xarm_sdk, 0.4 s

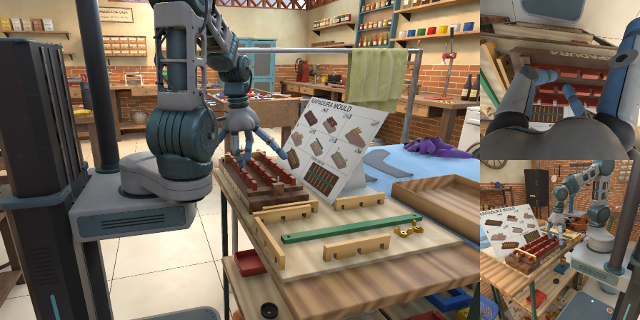R 331 82 912, 11 1 -99, 59 80 7, 21, tips 0 -20 158, 124 0 138, 0 20 157, -124 0 138. Base. Camera 123 -736 1187, 22 92 -31, 97 -23 -1
arm.set_servo_cartesian([330.7, 82.5, 912.5, 175.9, 4.5, 143.2])
arm.set_gripper_position(112)
arm.move_thumb(0.0, -20.2, 157.8)
arm.move_index(123.7, 0.0, 138.5)
arm.move_middle(0.0, 20.0, 157.4)
arm.move_ring(-123.5, 0.0, 138.2)
base.move(0.0, 0.0, 0.0)

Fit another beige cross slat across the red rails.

arm.set_servo_cartesian([324.1, -18.5, 899.1, 177.0, 1.7, 123.9])
arm.move_thumb(0.0, -20.1, 157.8)
arm.move_index(123.6, 0.0, 138.8)
arm.move_middle(0.0, 20.5, 158.1)
arm.move_ring(-123.5, 0.0, 138.1)
base.move(-0.1, 0.0, 0.0)
